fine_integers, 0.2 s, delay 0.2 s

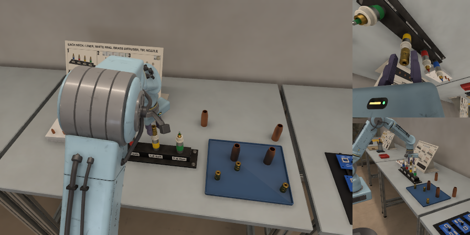R 567 -45 145, -1 -1 -100, -79 62 0, 30. Base. Camera 48 -173 717, 71 6 -70, 6 -100 -3
56683,-4524,14502,13650,-28133,38,3006,0,0,0

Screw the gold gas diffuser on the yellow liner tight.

56370,-5651,14510,24321,-19812,89,3006,0,-4,0
